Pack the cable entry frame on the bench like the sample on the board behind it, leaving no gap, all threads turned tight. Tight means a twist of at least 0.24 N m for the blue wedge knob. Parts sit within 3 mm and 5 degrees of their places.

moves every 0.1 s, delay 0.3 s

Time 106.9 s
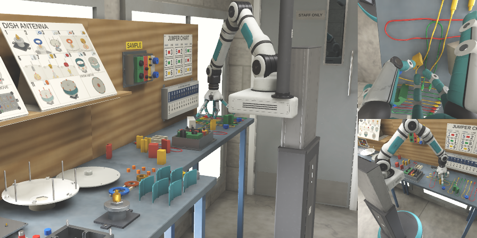C511 R548617864500600500461500592025t500480646i613463629m512517647r488516647l388463629e574477803

R501508499t500505500m497496500r503495500
R501504499
Rt500505500m497496500r504495500
Rt500505500m497496500
Rt500502499i499500501m499498499r502498499
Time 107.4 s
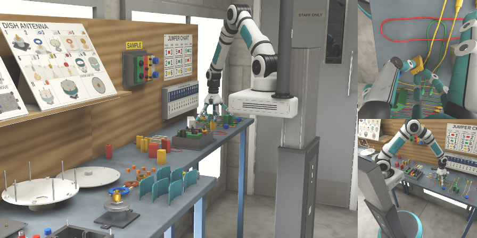C511 R548623864500600500461500592022t500481646i613463629m512516647r489515647l388463629e573480806

Rt500504497i496501504m498497497r502496497l504502504
Ri494502505l506502505
R500498499t500506497i494502506m497496498r503495497l506502505
R501488499t500506498i495502504m498496499r502495498l506502505
R501476499i494502505l506502505
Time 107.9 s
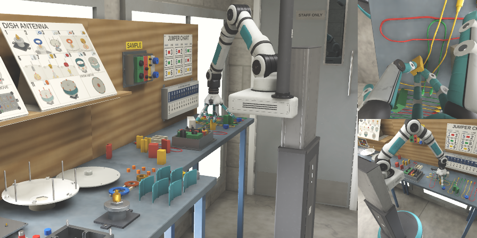C511 R548623864500600500461500592014t500484647i613464629m509512647r492512647l388463630e573480806

R501464499l506502505
R500459498
R499461496i499500501l501500501
R497468491499501500500
R493480481499504500500i501499499m499496498l498499498
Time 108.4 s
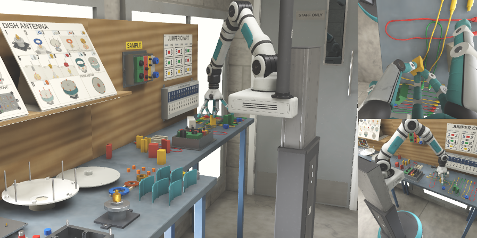C511 R548614864500600500461500592013t500485647i604466637m508512647r492511647l397467638e575475801

R488491471500507500500
R483496460500510500500
R480498452500514500500
R480499450500517500500
R480499452500518501500i503499498m499496499r501494498l495499496
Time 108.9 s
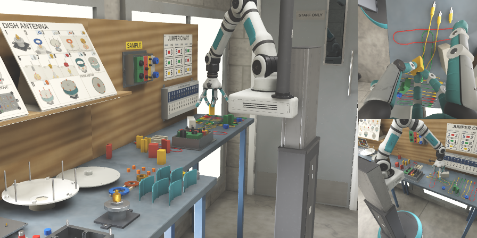C511 R545600856500600500466500594013t500485647i602467638m508512647r492511647l399467639e577466790

R481499453499518501500
R482500454499518500500
R482500455499518500500
R481499454500518501500
R481499452500517501500
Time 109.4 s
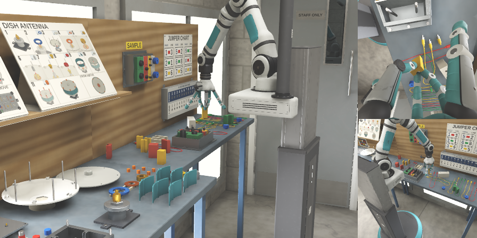C511 R533599830500600500496500600013t500485647i603466638m508512647r492511647l401468641e575460777

R480499451499516500500
R481499454499514500500
R483499460499511501500
R489501472499507501500
R495502485
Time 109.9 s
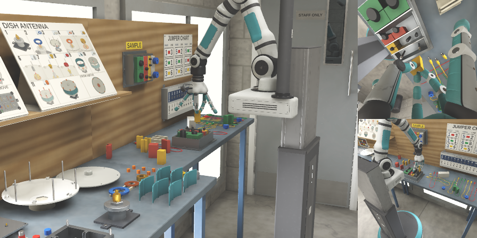C511 R522600804500600501529499596013t500485647i604466637m508512647r492511647l401468641e573457765

R499504495499501500500m500496498l495498496
R501505500
R501504501
hold
hold
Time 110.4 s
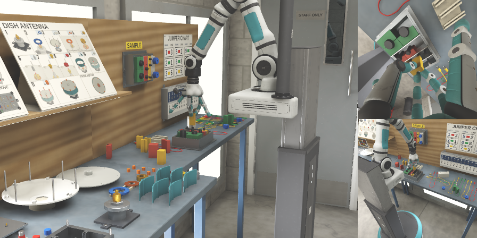C511 R517601790500600500540500592013t500485647i604466637m508511647r492511647l401468641e571457761

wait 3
R502500501t500507497m501497499r500495498
hold
R502499501
hold
hold
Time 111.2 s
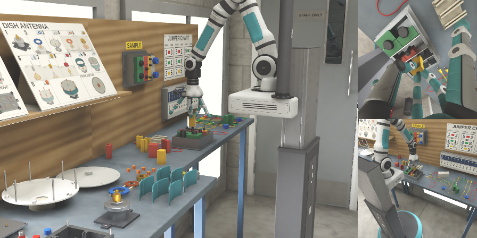C511 R517602791500600500540500592013t500485647i604466637m508511647r492511647l400468640e570457762

R501501501499499501500
R502503502498497501500
R502506501
R502509500
R501511500
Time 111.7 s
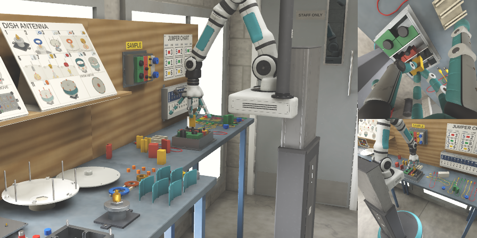C511 R517603791499600499539501592013t500485647i604466637m509512647r492511647l400468640e569457762

R501512500
R501515500
R501517500
R501516500
R501513501
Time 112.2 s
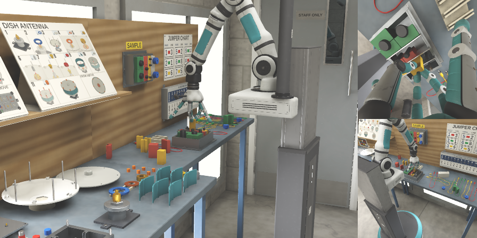C511 R517609791500600498538502593013t500485647i604466637m509512647r492511647l400468640e565460765

R502507500
R502502500
hold
hold
Rt500504498m500498500r500497499l498499498
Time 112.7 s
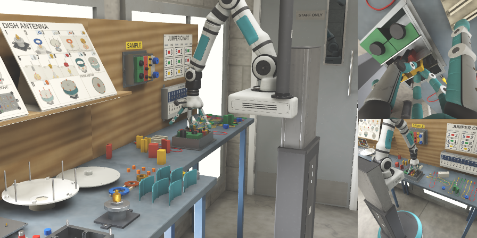C511 R517616791500600498538502593013t500485647i604466637m509512647r491511647l400468640e560463768

R501500500t500501500m499500500r501500500l499500500
Rt500499500m500501500r500501500
Rm501501500r499501500
Rt500499499
R501498500t500499500m502501500r498501500l501500501
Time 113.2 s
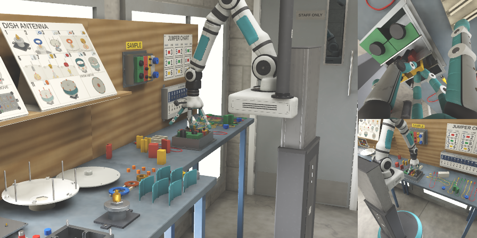C511 R517616791499600498538502593014t500484648i604466637m508512647r492512648l401468641e559463768

R501490500500499500500t500495499m503504499r497504499l501500500
R500483498500497500500t500499499i504499497m501501499r499501499l494498495
R496484491500489500500t500499499i506498495m501502499r499502499l491497493
R490490483500479501500t500501500l489496491
R484496477500469501500i505499496l492497493
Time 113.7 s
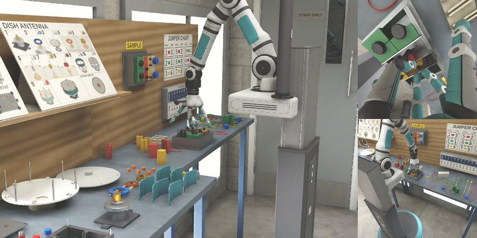C511 R517613791500600498536502593020t500481647i604466637m511514647r490514647l401468640e560463768

R482499473501462501500i504499496l495498495
R483501473501459501500m500500501
R485501475500458500500i503499497
R486501477500458500500l499500499
R487501478500459501500
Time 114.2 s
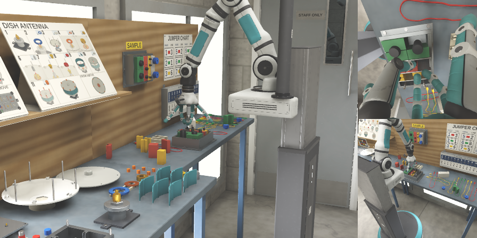C511 R509610779499600499484501599021t500481647i610464632m511515646r489515647l389464630e561461761

R487500478500459501500
R487500478500458501500i503499497
R487500479500458500500
R487501479500459500500
R486500478500459501500
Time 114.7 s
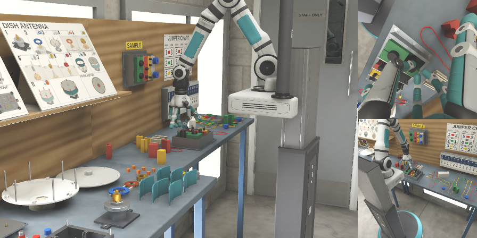C511 R501611767500600500418500558022t500481647i611464631m511515647r489515647l388464629e556463756

R486500477500459501500
R485501475500458500500
R484501474500459500500
R483501473500462500500
R484502474500468500500
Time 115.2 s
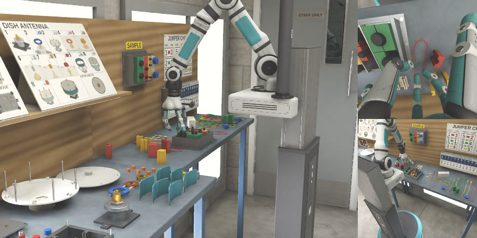C511 R493612754500600500402500482021t500481647i612464630m511515647r489515647l388464629e551465750

R489505481500479500500
R495509490500489501500
R498509497499495501500
R501507500
R501503501
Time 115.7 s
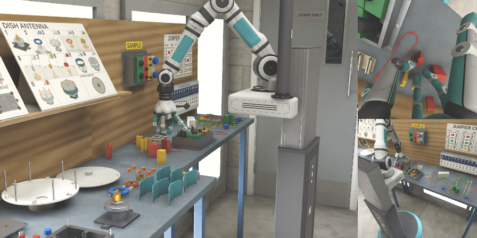C511 R484614741500600501427501431021t500481647i612464630m511515647r489515647l388464629e545469744

hold
hold
R502504500500501500500
R502509500
R501512500
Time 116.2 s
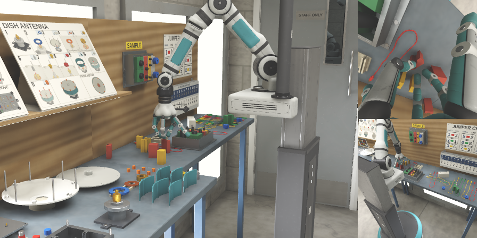C511 R484617741500600500429500429021t500481647i612464630m511515647r489515647l388464629e543471743

R501511501t500502500i501500499m498498500r501499500
R501507501t500505500m497495500r503496500
R501503500t500505500m496495500
Rt500505500m496495499r503496500
Rt500505500m497496499r503496500
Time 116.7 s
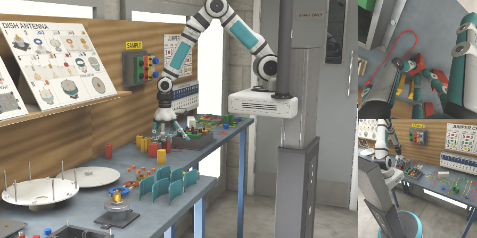C511 R484622741500600500429500430020t500482647i611464631m511515647r489515647l388464629e540474743

Rt500503498m498497498r501498498l501500501
Rt500504497i499500501m498496498r502498498l503501503
R501500501i497501502m498496497r501498497l504501504
R501498501i497501503m499497498l506502505
R501488501i497501502r501498499l506502505
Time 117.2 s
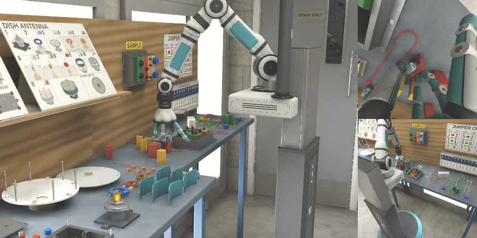C511 R484623741500600500429500430011t500486647i610464631m507511647r492511647l388464629e539474743

R502477500i495501504l506502505
R502467500i496501503l506502504
R502461500i495501503l505502504
R503462502i497501502m499496498
R505468504i497501502l503501502
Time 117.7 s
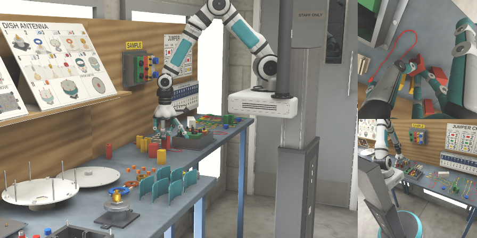C511 R484617741500600500429500430011t500487646i605466636m507511647r492511646l395466636e542471743

R512478510500498500500i496501502
R521487517500496500500
R531494524500493500500
R538498530500490500500i499501501l501500501
R540499532501488500500
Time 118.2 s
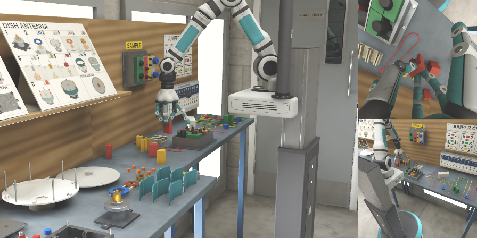C511 R488600744500600500430500428011t500487647i599467639m508511647r492511646l401468640e555462744

R541499533501487499500
R541499533500487499500
R541500532500488500500
R538500530501490500500r500498499l499500499
R533499526501492499500
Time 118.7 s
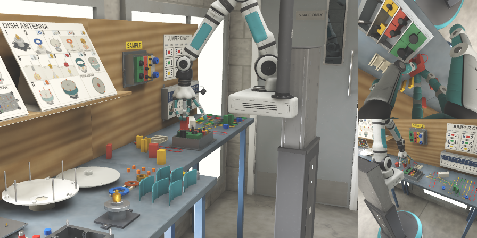C511 R508600760500600500447500416011t500487647i598468641m508511647r492511646l402468641e568456750

R522500518501495500500
R512502510t500504497l501500500
R505504504
R502505501500500499500
R501504501
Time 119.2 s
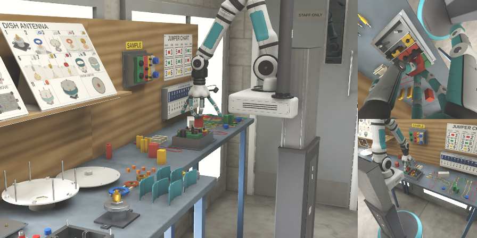C511 R524600774499600500460500409011t500486647i597469641m507510647r492511646l401468640e578453753

hold
R501500500
hold
hold
hold
